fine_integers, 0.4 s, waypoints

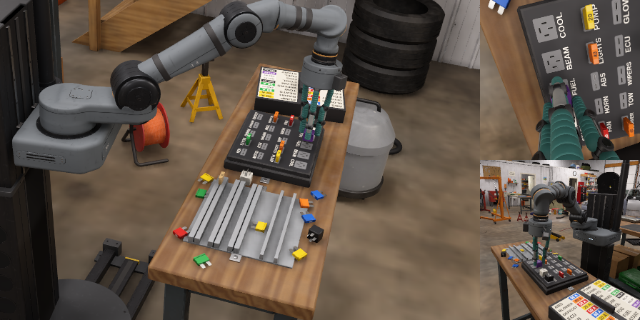R 657 177 85, -1 -10 -99, -94 -35 5, 33. Base. Camera 499 -1274 927, -1 83 -55, 99 8 11
65677,17694,8488,25114,-17348,730,3258,0,0,0

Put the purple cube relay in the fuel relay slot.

65699,17726,8327,25257,-17451,477,2435,3,4,-7
